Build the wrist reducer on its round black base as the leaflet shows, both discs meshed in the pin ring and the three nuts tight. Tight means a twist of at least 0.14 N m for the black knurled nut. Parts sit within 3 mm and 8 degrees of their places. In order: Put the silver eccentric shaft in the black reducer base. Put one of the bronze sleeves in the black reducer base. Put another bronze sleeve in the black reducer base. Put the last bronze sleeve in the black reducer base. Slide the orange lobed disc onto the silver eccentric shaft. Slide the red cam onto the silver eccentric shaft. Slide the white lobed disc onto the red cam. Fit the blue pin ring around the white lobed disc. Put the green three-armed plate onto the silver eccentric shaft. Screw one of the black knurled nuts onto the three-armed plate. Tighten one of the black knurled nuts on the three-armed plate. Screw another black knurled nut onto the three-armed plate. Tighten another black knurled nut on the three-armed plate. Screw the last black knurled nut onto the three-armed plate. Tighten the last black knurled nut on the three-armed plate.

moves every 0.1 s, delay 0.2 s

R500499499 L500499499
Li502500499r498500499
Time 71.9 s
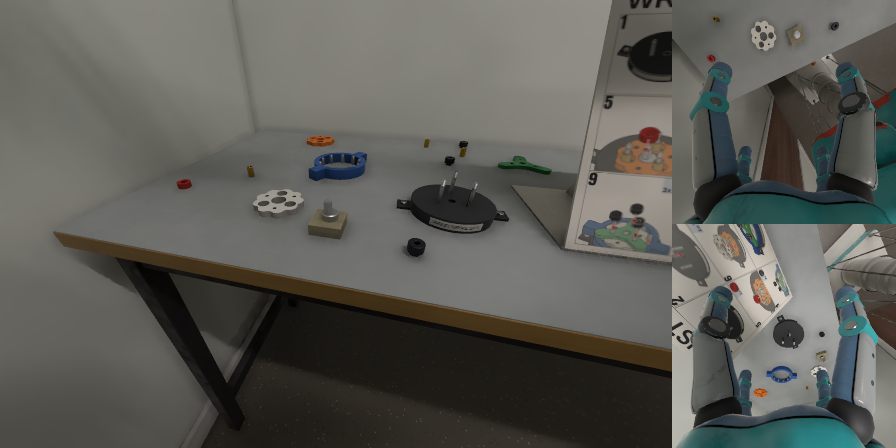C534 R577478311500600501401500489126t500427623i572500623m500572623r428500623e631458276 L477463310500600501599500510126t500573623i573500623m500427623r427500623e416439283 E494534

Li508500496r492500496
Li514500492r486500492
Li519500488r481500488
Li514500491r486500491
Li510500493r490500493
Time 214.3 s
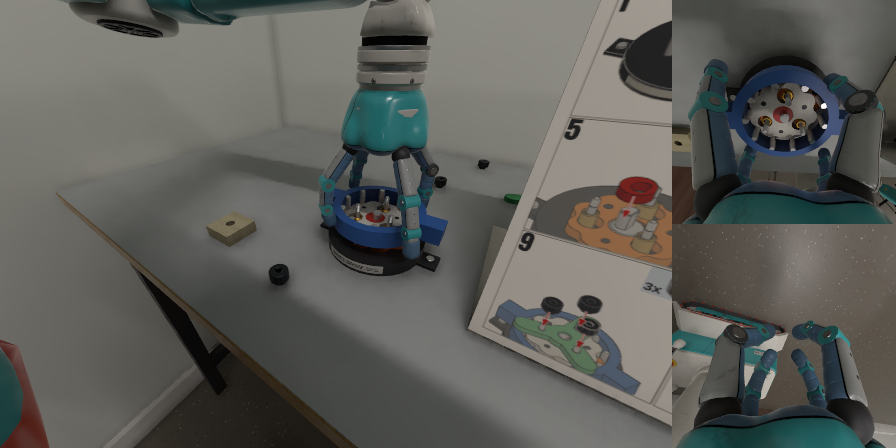C534 R555643124500600500412500452030t500478623i521500623m500522623r479500623e588526132 L513537312502600500596499529102t500560623i576500622m500445623r424500622e444483337 E534534

L500508500
L500507500
hold
L500500499
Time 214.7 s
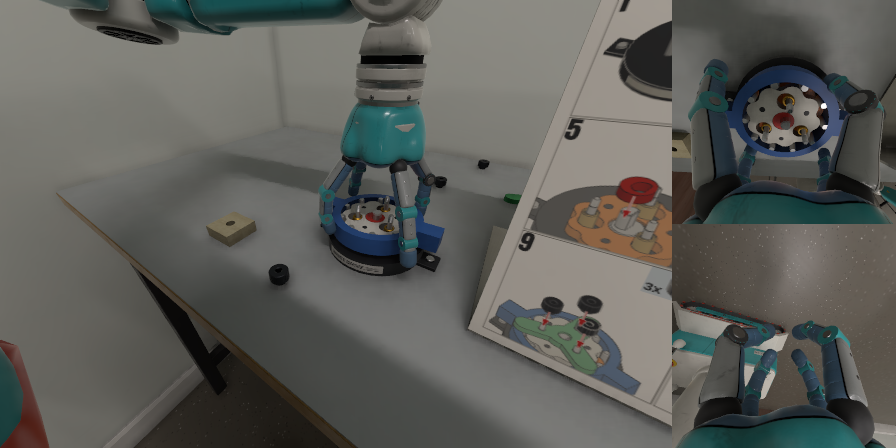C534 R555643124500600500412500452030t500478623i521500623m500522623r479500623e588526132 L513541312501600500596499529102t500560623i576500622m500445623r424500622e444485337 E534534

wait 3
Lt500488501m500516500
Lt500499500m500500501
Lt500501500m500499500
L500499500t500502500m500498500
Lt500503500m500497500
Lt500505500i506500497m500492500r494500497
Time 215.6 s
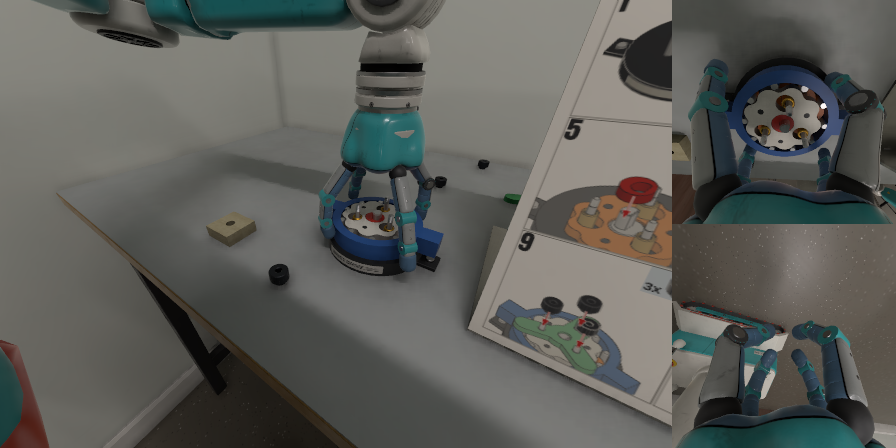C534 R555643124500600500412500452030t500478623i521500623m500522623r479500623e588526132 L513542312501600500596499529106t500562623i576500622m500442623r424500622e444485337 E534534

Li512500493r488500493
Lt500501500i515500490r485500490
hold
Li509500493r491500494
Li505500496
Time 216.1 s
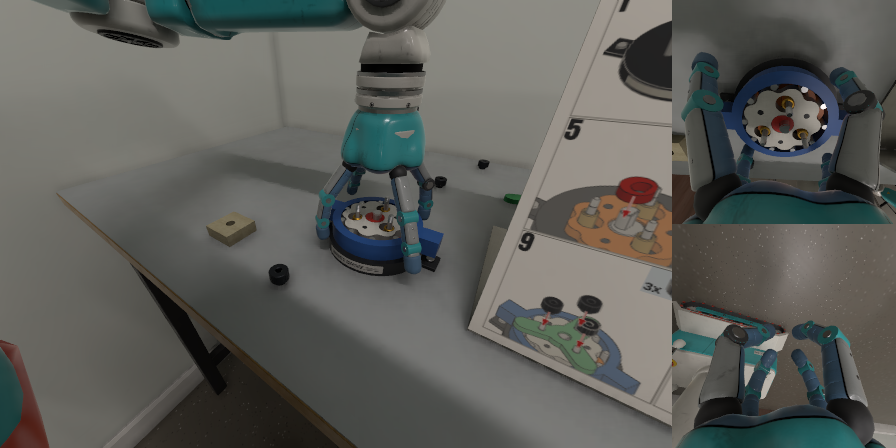C534 R555643124500600500412500452030t500478623i521500623m500522623r479500623e588526132 L513542312502600500596499529118t500566623i586500616m500435624r414500616e444485337 E534534

Lr496500497
Li502500498
L500495500i502500499
L500488500r499500499
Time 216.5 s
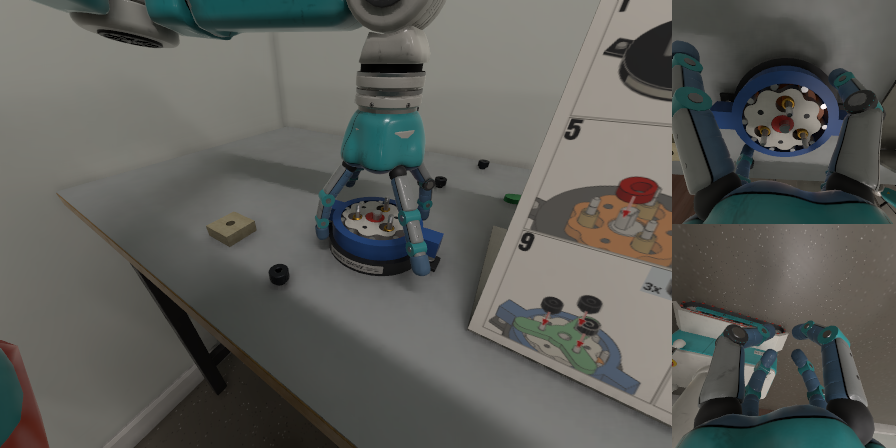C534 R555643124500600500412500452030t500478623i521500623m500522623r479500623e588526132 L513542312502600500596499529118t500565623i594500610m500434623r405500610e444485337 E534534

L500479500
L500469500
L497467510500497500500
L494472526500490500500
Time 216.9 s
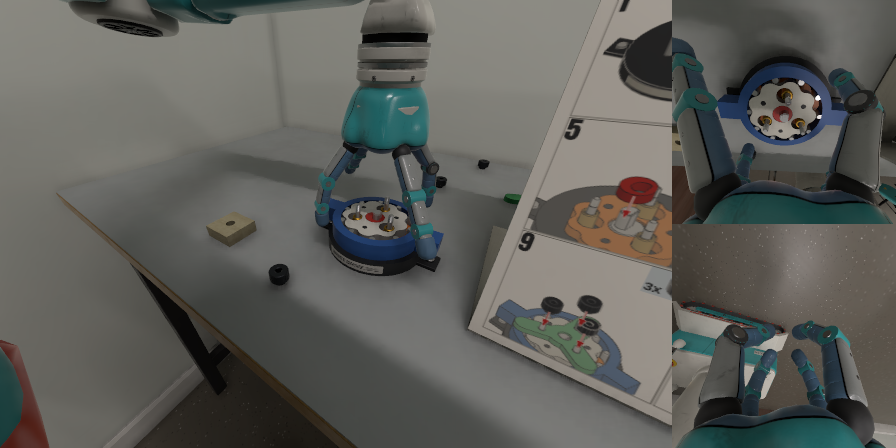C534 R555643124500600500412500452030t500478623i521500623m500522623r479500623e588526132 L513535312502600500596498529118t500565623i596500609m500434623r404500609e444483337 E534534

L491481541500484501500
L490491550500481501500
L490497554500479500500
L489499556500478500500
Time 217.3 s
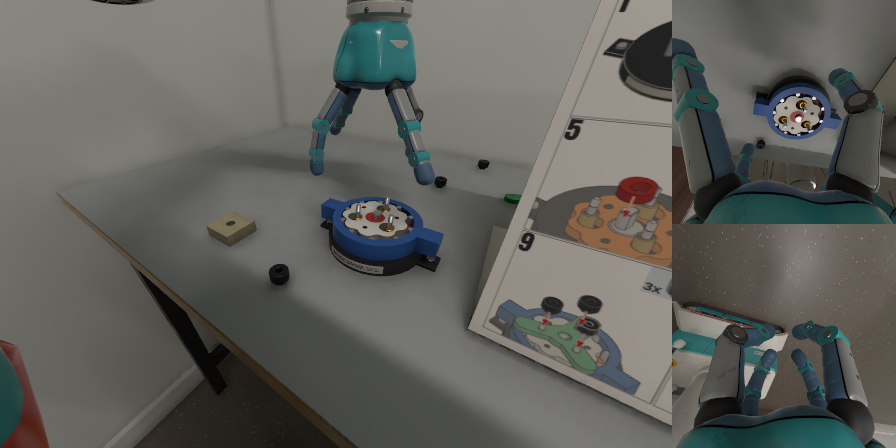C534 R555643124500600500412500452030t500478623i521500623m500522623r479500623e588526132 L510525325501600500589499545118t500565623i596500609m500434623r404500609e439476338 E534534

L488499555500479500500i500500499
L489499552500480500500
L490499548501482501500i501500499
L492499539501485501500i502500498
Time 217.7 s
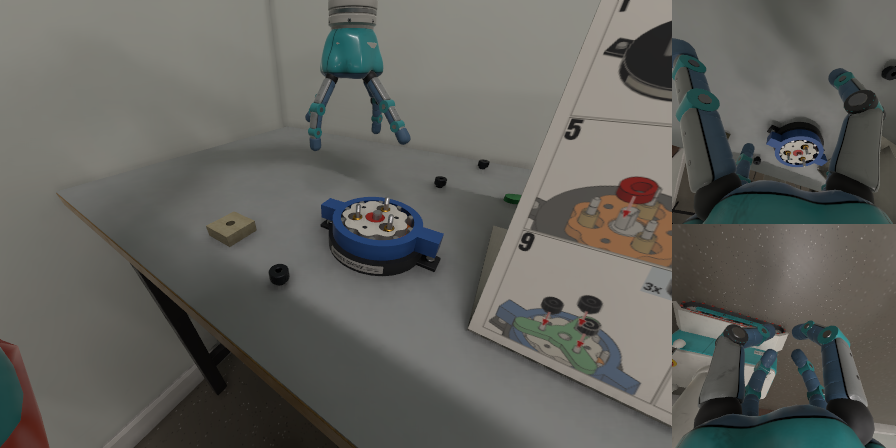C534 R555643124500600500412500452030t500478623i521500623m500522623r479500623e588526132 L505525350501600499570500572118t500565623i595500610m500434623r404500609e433474338 E534534

L494499529501489500500i502500498
L496499519501493500500i503500497
L498498511501495500500
L499498504
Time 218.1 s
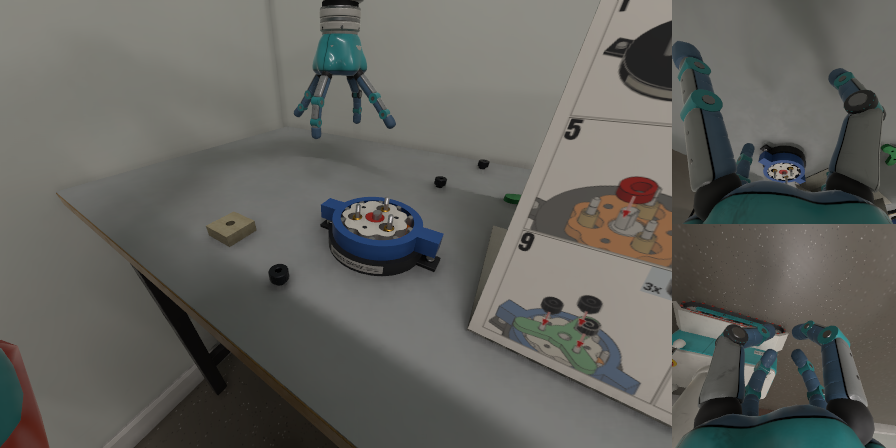C534 R555643124500600500412500452030t500478623i521500623m500522623r479500623e588526132 L502525365500600500553500585118t500565623i593500611m500434623r404500609e434474338 E534534

hold
hold
B500500497
B500500488
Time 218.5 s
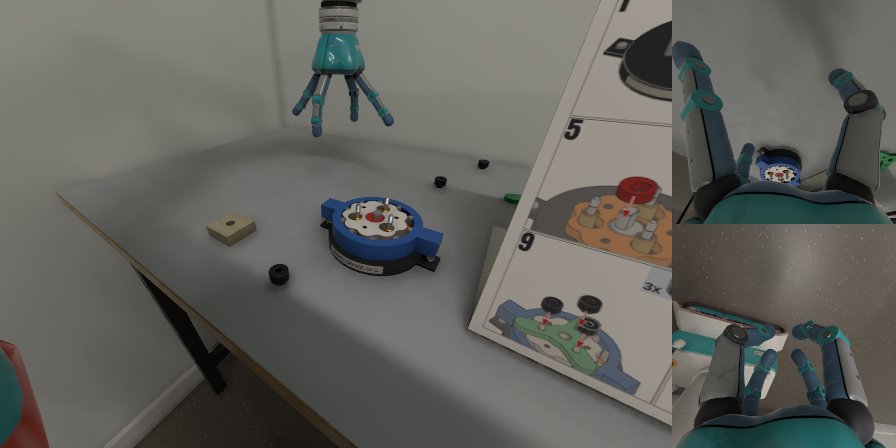C534 R555643124500600500412500452030t500478623i521500623m500522623r479500623e588526132 L501525367500600500551500586118t500565623i594500611m500434623r404500609e434474338 E534534

B500500474
R499499499 L501499499 B500500460
R499499499 B500499450
L501499500 B500498440
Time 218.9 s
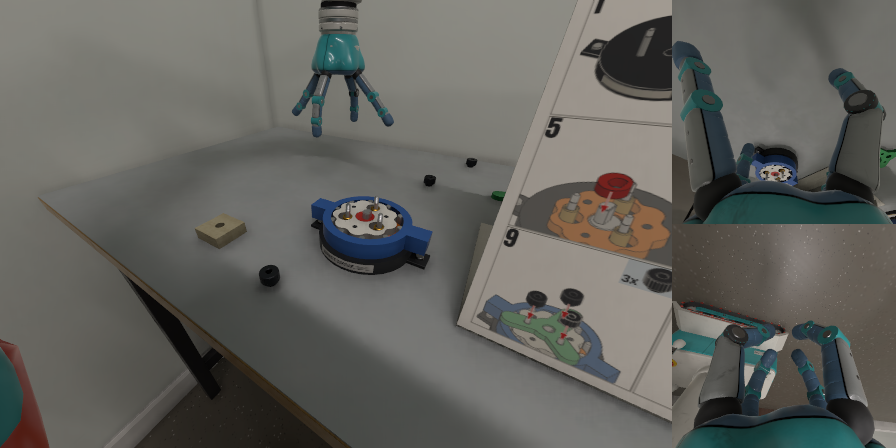C534 R555643124500600500412500452030t500478623i521500623m500522623r479500623e589526133 L501525367500600500551500586118t500565623i594500611m500434623r404500609e433474338 E534534

B500497432
L501498499 B501495427
R500499500 L502499500500501500500 B501494425
B500493425
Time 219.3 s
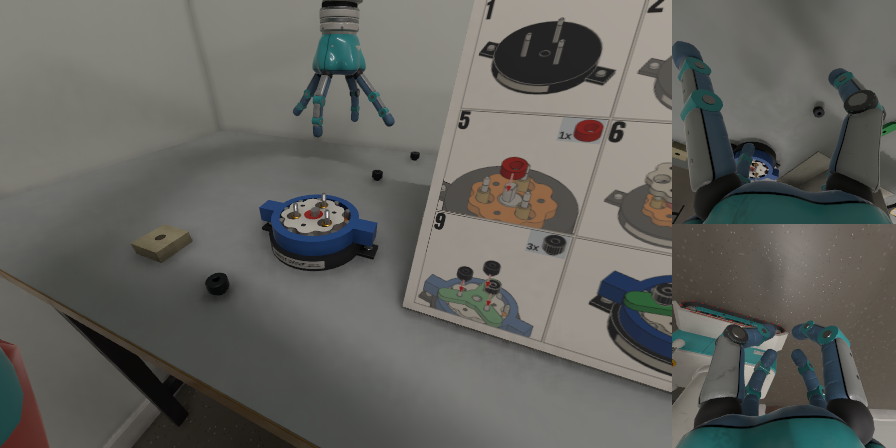C534 R554643124500600500412500452030t500478623i521500623m500522623r479500623e590526134 L502525367500600500551500586118t500565623i594500611m500434623r404500609e432474337 E534534

B500491428
B500489433
B501487439
L499499499 B501486447
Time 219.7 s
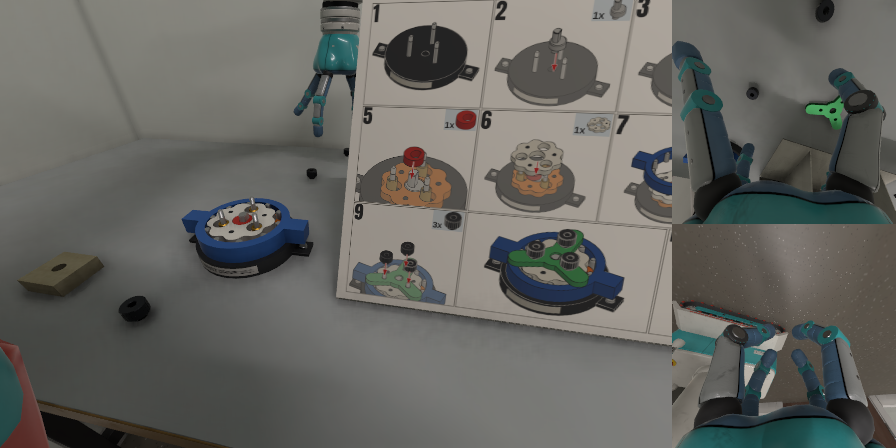C534 R554643124500600500412500452030t500478623i521500623m500522623r479500623e590526134 L502525368500600500551500586118t500565623i594500611m500434623r404500609e432474337 E534534

R500499500 B502484460
B503483470
L500499500 B503482486
R502499501 L498499501500499500500
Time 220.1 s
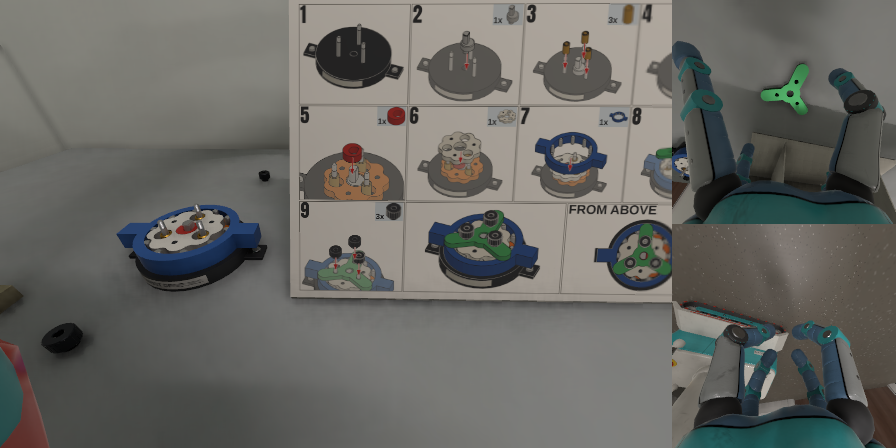C534 R554643124500600500412500452030t500478623i521500623m500522623r479500623e589526133 L502525367500600500552500586118t500565623i594500611m500434623r404500608e433474338 E534534

L497498499
hold
hold
hold
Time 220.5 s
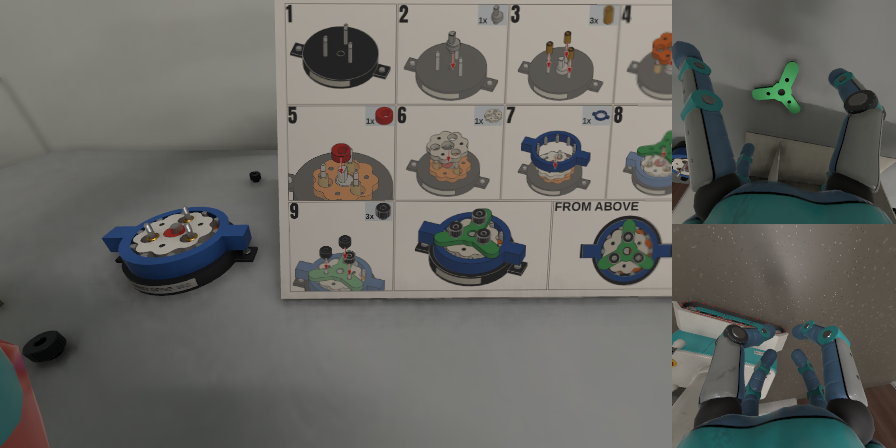C534 R555643124500600500412500452030t500478623i521500623m500522623r479500623e588526132 L501525367500600500551500586118t500565623i594500611m500434623r404500608e435474339 E534534

hold
L500504501500496500500t500495500i503500497m500504500 B500500500
L500511502500491500500t500488500m500511500
L500520502500485500500m500511500
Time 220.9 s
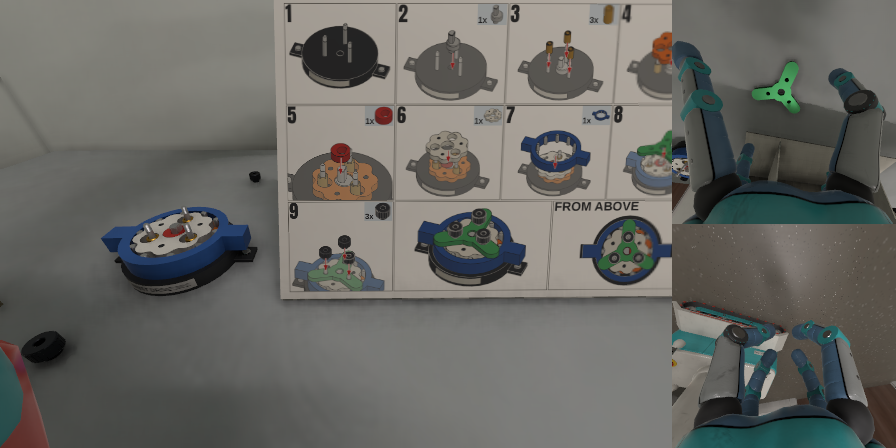C534 R555643124500600500412500452030t500478623i521500623m500522623r479500623e588526132 L501525367500600500550500587117t500565623i594500611m500434623r404500608e435474338 E534534

L500526505500481500500t500500501i503500498m500502501
L500529505500480500500t500495501i501500499m500511501r503500503
L500526504501482500500t500502500i503500498m500503500r499500500
L500521502501490500500t500499499m500501499
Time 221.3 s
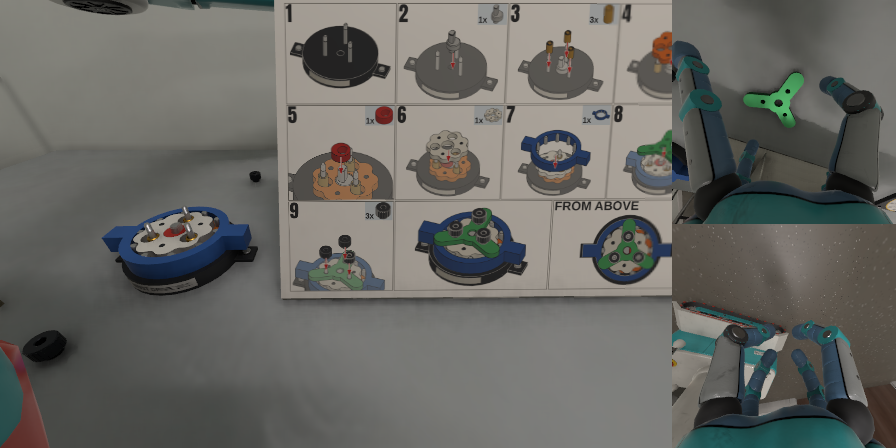C534 R555643124500600500412500452030t500478623i521500623m500522623r479500623e588526132 L502535369500600500528500596100t500557624i594500610m500443624r404500609e435478338 E534534

L500513501500497500500m500500499r499500499
L499506500t500491500i499500501m500512499r501500501
L500501499t500498500i501500499m500499500r499500499
hold
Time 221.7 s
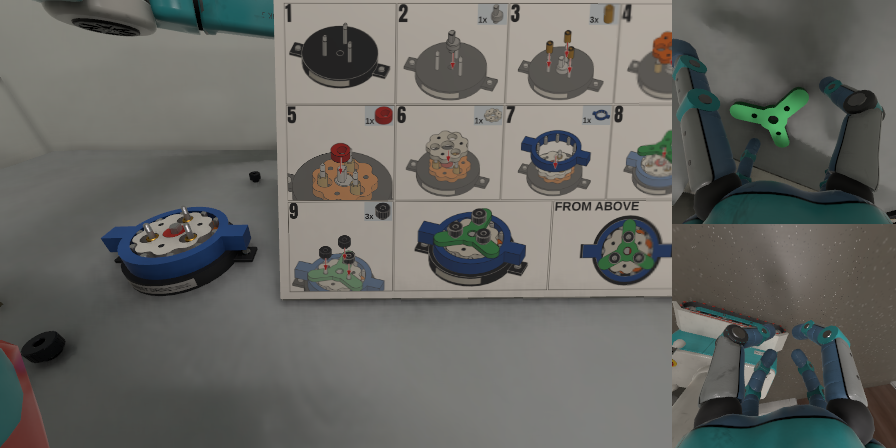C534 R555643124500600500412500452030t500478623i521500623m500522623r479500623e588526132 L502544370500600500515500599093t500555623i595500610m500448624r405500609e437483337 E534534

Lm500494500
Li502500498
hold
hold
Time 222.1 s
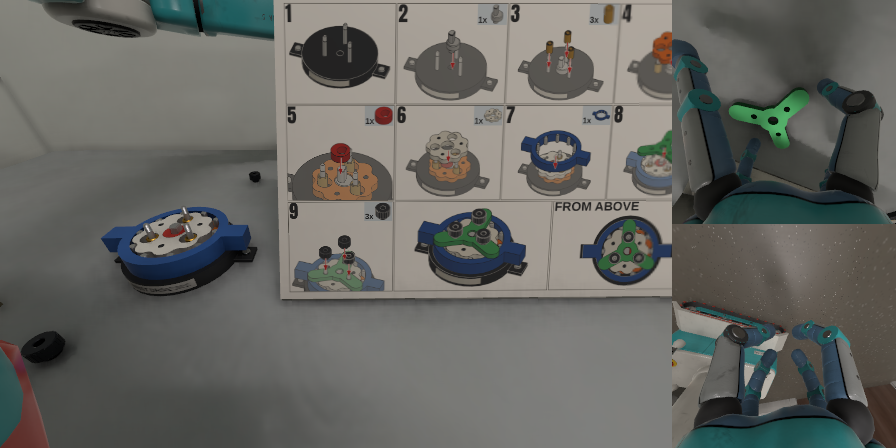C534 R555643124500600500412500452030t500478623i521500623m500522623r479500623e588526132 L502544370500600500515500599092t500553623i595500610m500447624r405500610e437483337 E534534

L499502500
L498506501500501500500
L498508501
L499507500
hold
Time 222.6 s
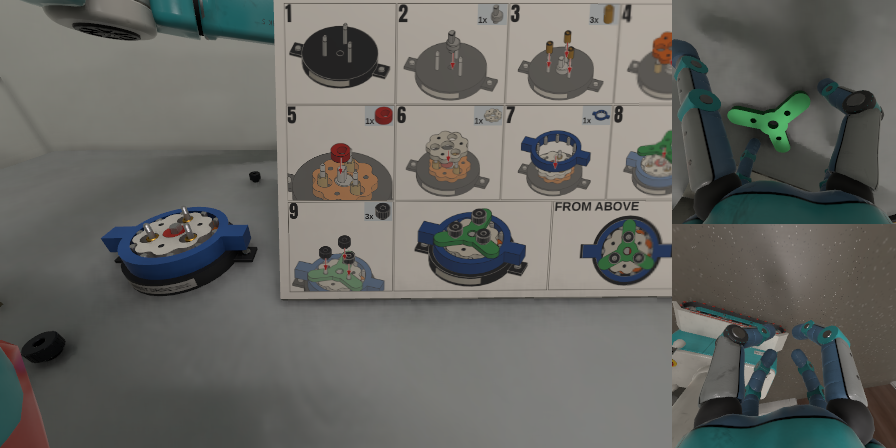C534 R555643124500600500412500452030t500478623i521500623m500522623r479500623e588526132 L501546370500600500516500599093t500553623i595500610m500447624r405500610e437484337 E534534

L500500500
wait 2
Lt500495500i501500499m500503500
Lt500494500m500504500
hold
Li502500498m500505500
